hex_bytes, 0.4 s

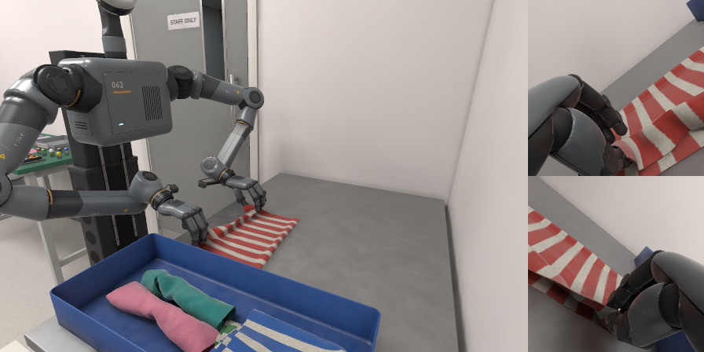R -182 430 715, 37 91 -19, 80 -41 -44, 0, tips 17 46 121, 24 56 124, 6 55 124, -13 52 121. L -34 429 909, 44 87 -24, -76 50 41, 14, tips 17 -31 123, 25 -62 125, 6 -62 124, -14 -62 121. Base. Camera 1260, 0 32 95, 100 0 0

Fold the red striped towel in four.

800800800800800800FFF8008008008008008008008008008008008007F282D7C4800800800C1D8038338008067C48008007C48007F87C0800800800800
